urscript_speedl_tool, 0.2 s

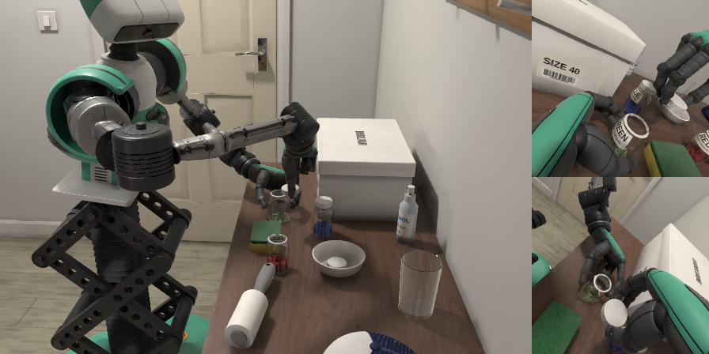R 57 520 1081, 1 100 0, 6 0 100, 33, tips 16 22 124, 23 72 125, 6 69 125, -10 43 56, -22 41 51. L 26 596 1151, 9 42 -90, -100 0 -10, 53, tips 15 -13 125, 24 -81 126, 7 -81 125, -10 -42 57, -22 -41 51. Camera 639, 0 41 91, 100 1 0

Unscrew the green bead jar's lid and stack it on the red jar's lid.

speedl(in_tool([-0.055, -0.080, 0.001, 0.00, 0.00, 0.58]), a=5) # right
rq_move(208) # right
set_thumb([0.000, 0.000, 0.000]) # right
set_index([0.005, 0.005, 0.000]) # right
set_middle([0.000, 0.000, 0.000]) # right
set_ring([0.000, 0.000, 0.000]) # right
set_little([0.000, 0.000, 0.000]) # right
speedl(in_tool([0.008, -0.003, -0.117, -0.06, -0.08, 0.13]), a=5) # left
rq_move(109) # left
set_thumb([0.001, -0.007, 0.000]) # left
set_index([-0.002, 0.006, 0.000]) # left
set_middle([0.000, 0.006, 0.000]) # left
set_ring([0.000, 0.001, 0.009]) # left
set_little([0.000, 0.001, 0.008]) # left
